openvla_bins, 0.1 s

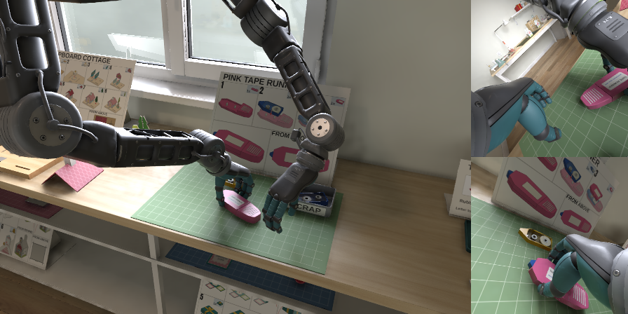R -12 110 982, -2 87 49, 70 -34 63, 44, tips 16 13 124, 21 72 125, 4 72 124, -13 71 121. L 108 142 844, -2 87 49, 76 -30 58, 56, tips 15 -11 124, 21 -83 126, 4 -82 125, -12 -83 121. Base. Camera 593, 2 -87 -48

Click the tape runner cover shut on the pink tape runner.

128 126 127 128 128 128 78 128 128 128 128 128 128 128 128 128 128 128 128 128 128 128 128 128 128 150 128 128 128 128 128 128 128 128 128 128 128 128 128 128 128
